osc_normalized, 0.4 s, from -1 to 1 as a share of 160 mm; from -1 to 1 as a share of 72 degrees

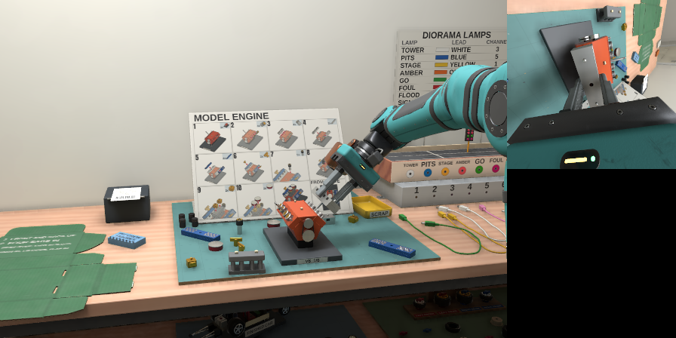R 676 288 125, -24 66 -71, -23 67 70, 30. Camera -433 289 473, 96 15 -24, 15 -99 -1

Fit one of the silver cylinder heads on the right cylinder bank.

[-0.011, 0.033, -0.041, 0.000, 0.000, 0.000, 0.63]
